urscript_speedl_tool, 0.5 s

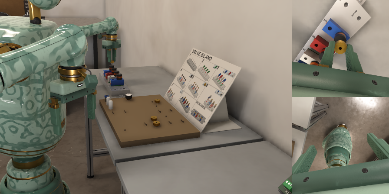R -177 338 728, 0 100 0, -55 0 -83, 110. L -194 414 1789, 0 100 0, 69 0 72, 24. Base. Camera 520, 1 34 94, 100 -3 0

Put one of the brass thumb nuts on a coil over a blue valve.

speedl(in_tool([0.000, 0.000, 0.000, 0.00, 0.00, 0.00]), a=5) # right
rq_move(0) # right
speedl(in_tool([-0.001, 0.000, 0.025, 0.00, 0.00, 0.00]), a=5) # left
rq_move(254) # left
set_base([0.000, 0.000, 0.000])
